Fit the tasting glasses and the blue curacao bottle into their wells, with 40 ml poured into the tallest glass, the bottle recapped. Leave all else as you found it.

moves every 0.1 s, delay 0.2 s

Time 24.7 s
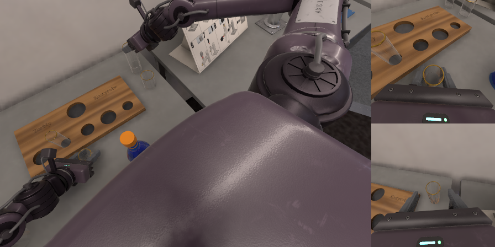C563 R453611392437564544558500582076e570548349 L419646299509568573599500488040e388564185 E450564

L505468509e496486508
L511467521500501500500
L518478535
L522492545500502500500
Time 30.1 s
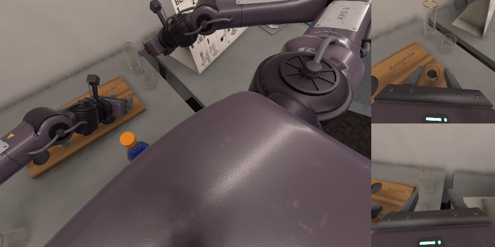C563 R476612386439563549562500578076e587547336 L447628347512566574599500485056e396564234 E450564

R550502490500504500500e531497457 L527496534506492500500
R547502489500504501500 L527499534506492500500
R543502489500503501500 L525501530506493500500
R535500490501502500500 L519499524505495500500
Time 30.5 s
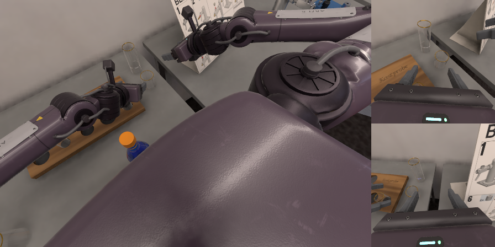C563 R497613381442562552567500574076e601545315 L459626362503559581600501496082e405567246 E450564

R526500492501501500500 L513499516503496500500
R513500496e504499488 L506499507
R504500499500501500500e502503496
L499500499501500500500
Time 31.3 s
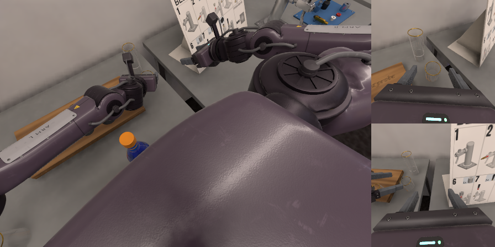C563 R507614379443562554569500573076e606543303 L464627368499556583600500501082e413570253 E450564

L500507505
L500517512
L500523517500500499500
L499525518
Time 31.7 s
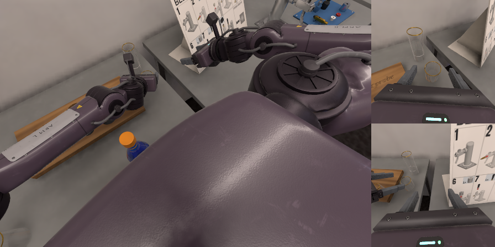C563 R507614380443562554569500573076e606543303 L464631371499556583600501501082e416571255 E450564

L500521514
L500514510501500500466
L500511507
L499509505
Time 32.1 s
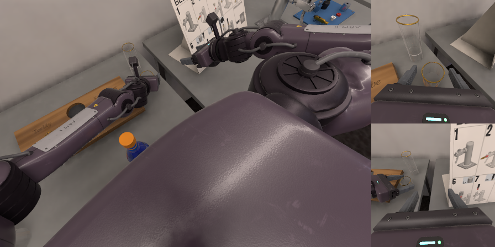C563 R507614379443562554569500573076e606543303 L463640378499556583600500501082e425575258 E450564

L500505503500500500500
hold
hold
hold
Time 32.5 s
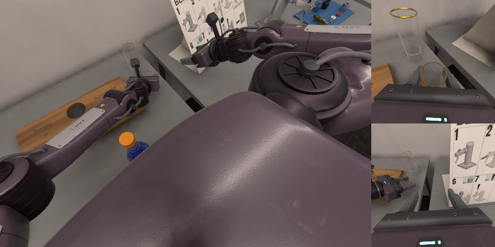C563 R507614379443562554569500573076e606543303 L463643381499556583600500501053e428576260 E450564

L500499498500500500494
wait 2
L500487498
L499475497
L490466493500499500500
L478464487500498500500
L465473480500497500500
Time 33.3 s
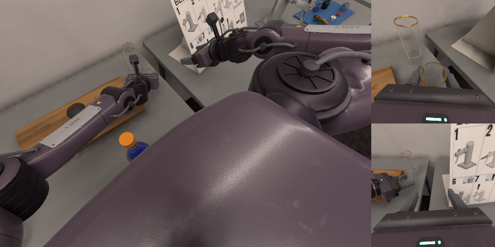C563 R506614379443562554569500573076e606543302 L461634379498556583600500502053e422572258 E450564

L455484475500497500500
L451490473500496500500
L451491473500496500500
L452491472501496500500
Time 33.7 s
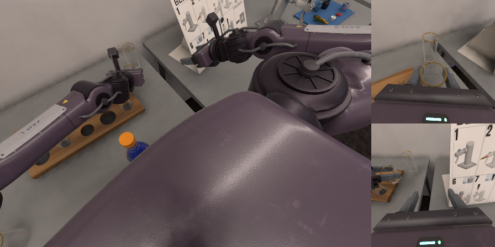C563 R507614379443562554568500573076e606543303 L446626371495556583600500506053e407567248 E450564

L452491472501496500500
L452491473500496500500
L451491473500496500500
L451492473500496500500
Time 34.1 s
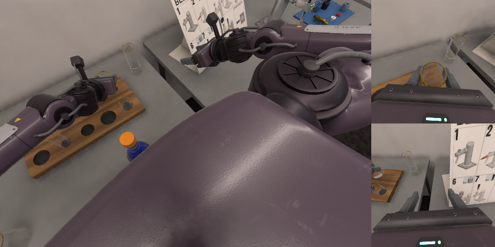C563 R507614379443562554569500573076e606543303 L421622359489556582599500513053e395564234 E450564

L452491473500497500500
L452491472500497500500
L452492471500496500500
L454493470500496500500
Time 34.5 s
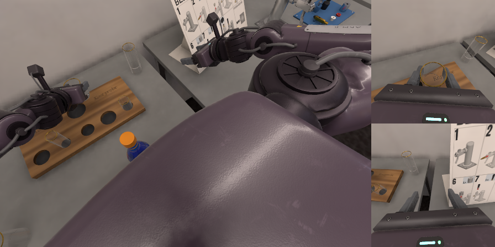C563 R507614380443562554569500573076e606543303 L402619349485556582598500518053e389560219 E450564

L456494467500496500500
L464500460500495500500
L473506453500495500500
L483511449500496500500
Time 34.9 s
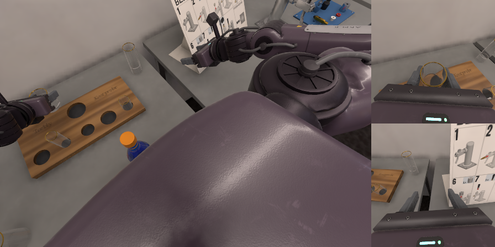C563 R507614380443562554569500573076e607543303 L380617333479556580597500525053e386558203 E450564

L491514448501496500500e504500458
L497517449500496500500e506499460
L499518453500497500500e508501465
L500519466500498500500
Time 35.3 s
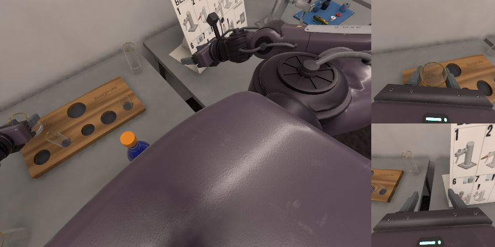C563 R507614380443562554569500573076e607543303 L375624311474556579595500531053e387558184 E450564

L500521480
L500521491500499500500
L500518497
L501510499
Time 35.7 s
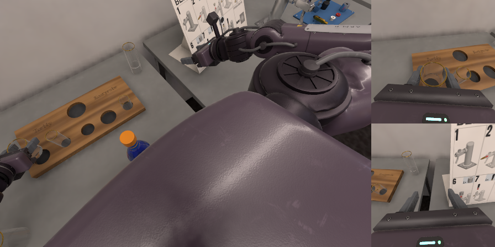C563 R507614380443562554569500573076e606543304 L374633301473556578594500533053e389560178 E450564

hold
hold
hold
hold
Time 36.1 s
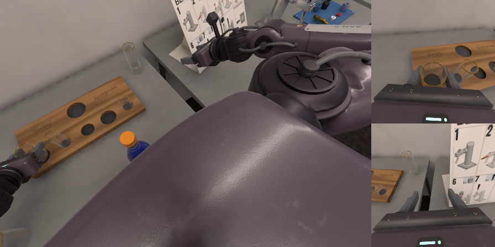C563 R507614380443562554569500573076e606543303 L374636300472556578594500534053e389561178 E450564

L500499500
hold
hold
hold
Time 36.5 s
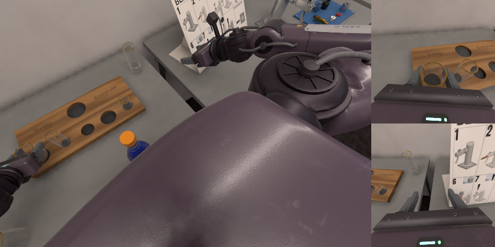C563 R507614380443562554569500573076e607543303 L374636301472556578594500534053e389561178 E450564

hold
hold
L501499499
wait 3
L501501499
L501503499
L500505498
L500505498
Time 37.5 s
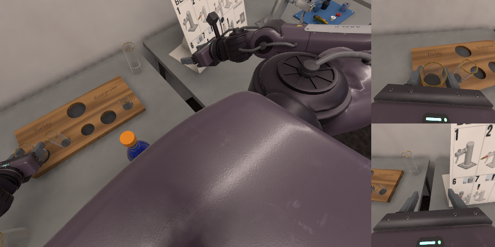C563 R507614380443562554569500573076e606543303 L375636301472556578594500534053e389561179 E450564

L501505499501500500500
L501505499
L500505498
L500504498
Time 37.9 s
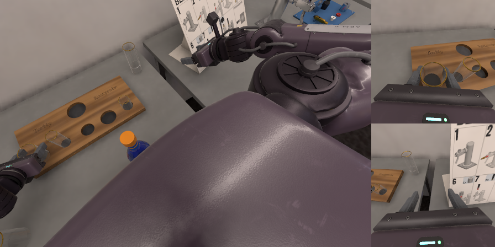C563 R507614380443562554569500573076e606543303 L375639301472555578594499534053e389563179 E450564

L500503499
hold
L500499499
hold
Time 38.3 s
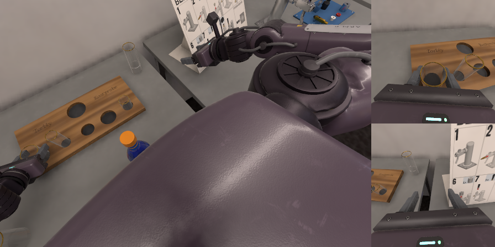C563 R507614380443562554569500573076e606543303 L374640301472555578594500534053e389563180 E450564

hold
hold
hold
hold
L501499499500500500515
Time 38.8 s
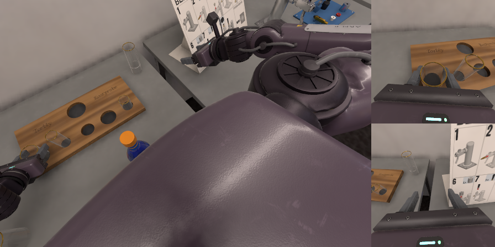C563 R507614380443562554569500573076e606543303 L374640301472555578594500534053e389563180 E450564

hold
hold
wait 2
L500500499
hold
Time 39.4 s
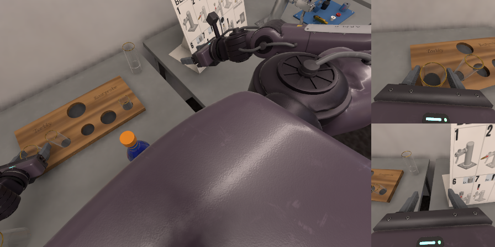C563 R507614380443562554569500573076e606543303 L375640301472556578594500534068e389563180 E450564

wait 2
E511499
E535498
E568495
E600493
E624492
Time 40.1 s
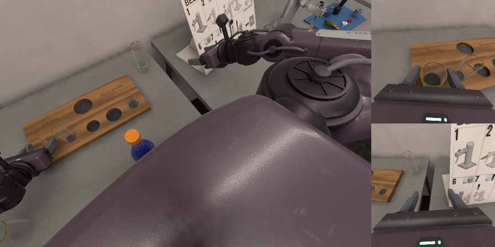C562 R525614378450562561577500563076e614543289 L384640316483556581598500521068e382563194 E458564

E636491
E635491
E621492
E595493
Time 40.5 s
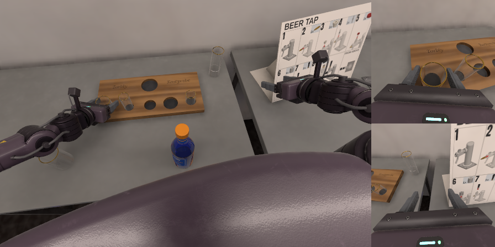C560 R603614335496562579600500505076e622544211 L453641369534556576591500459068e379564272 E494561

E560496
hold
hold
hold
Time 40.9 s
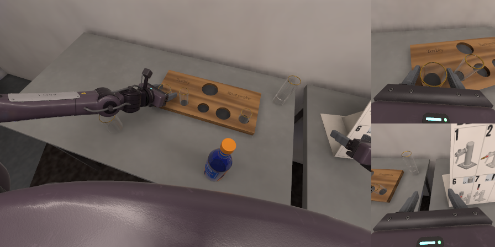C559 R625615304517562577598500479076e611544180 L488641377553556564577500437068e392564302 E509560

hold
hold
hold
L496489495
L492477491
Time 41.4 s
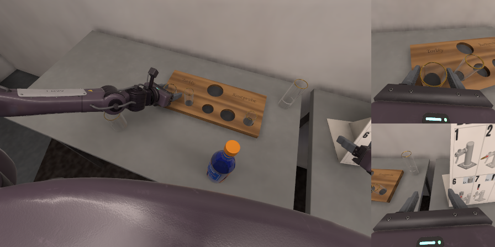C559 R626615303518562577598500478076e610544178 L490641377554556564577500436068e393564303 E510560

L487466486
L482459481500500500519
L472465476499500501500
L463477472498501502500
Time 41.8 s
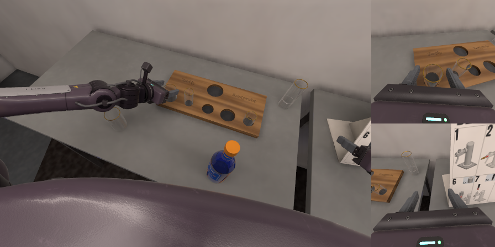C559 R626615303518562577598500478076e610544178 L483625370553556564577500436068e385558295 E510560

L458485470497501502500
L455490470497501502500
L454494470497501502500
L454498469496501503500
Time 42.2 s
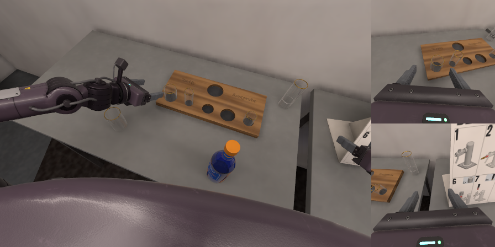C559 R626615303518562577598500478076e610544179 L467620359552559561576500435087e374550274 E510560

L454503469496500503500
L454506469497500502500e499489449
L455509470497501502500e503490454
L458510472497501503500e505489462
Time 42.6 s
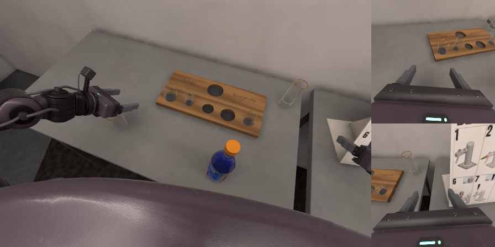C559 R626615303518562577598500478076e610544179 L444621345550565558576500435087e371544250 E510560

L466509477e505489470
L477505484499500501500e505492482
L488503491e503497491
hold
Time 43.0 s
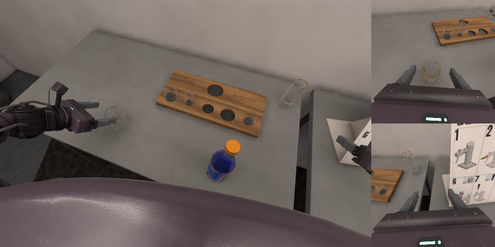C559 R626614303518562577598500478076e611544179 L430624336548568556576500434087e373539237 E510560

hold
hold
hold
hold
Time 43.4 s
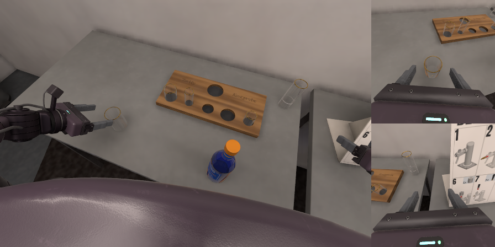C559 R626615303518562577598500478076e611544179 L430624336548568556576500434087e373539236 E510560

L504508504
L509517510499500500500
L512524514
L513526515
L511522511
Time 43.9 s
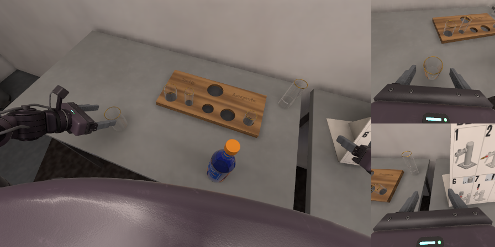C559 R626615303518562577598500478076e611544179 L433629340548568555575500434087e371542246 E510560

L508515507500500500466
L506511505
L505509504
L503505503
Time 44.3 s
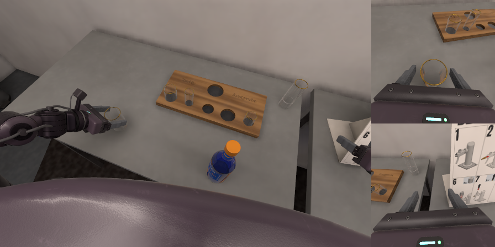C559 R626615303518562577598500478076e610544179 L438639344548569555575499434087e371545256 E510560

hold
hold
hold
hold
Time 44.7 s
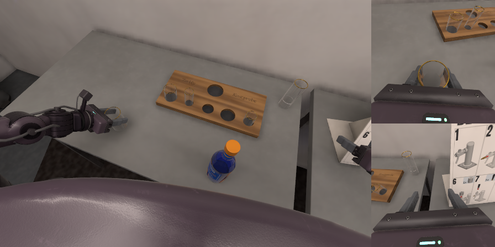C559 R626615303518562577598500478076e610544179 L439641345548569555575499434058e371546258 E510560

L500499499500500500494
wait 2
L500489499
L501477499
L509467499500502500500
L520464500501504500500
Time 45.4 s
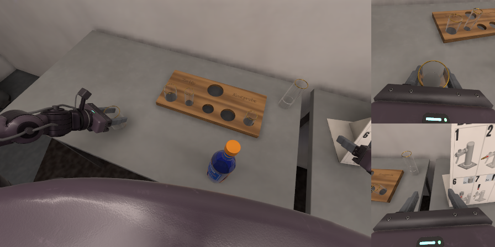C559 R626615303518562577598500478076e611544179 L439636345548569555576499434058e371545255 E510560

L535474501500506500500
L547485503500507500500
L552491503500508500500
L552492502500509500500
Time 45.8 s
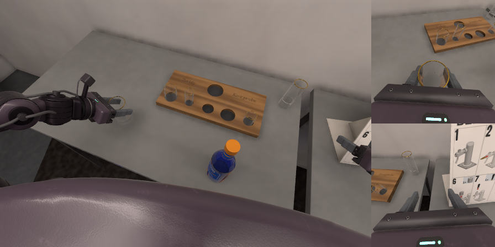C559 R626615303518562577597500478076e611544179 L453625346552569551570500428058e371546260 E510560

L552491501500508500500
L552491501501508500500
L552492501501509500500e517507547
L551494502500509500500e521503548
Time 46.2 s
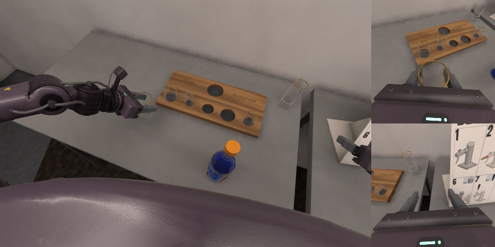C559 R626615303518562577598500478076e610544179 L477621347558569544560500420058e375551278 E510560

L551496503500508500500e526505547
L551499501500508500500e530505545
L551501501500508500500
L551501501500508499500
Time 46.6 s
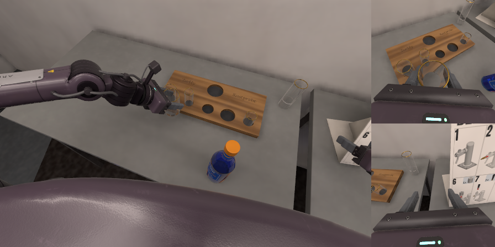C559 R626615303518562577598500478076e610544178 L503620348564569534547500412058e387553299 E510560

L551503501500508499500
L551504501501509500500
L550504501500509500500
L549504502500508500500e546503525
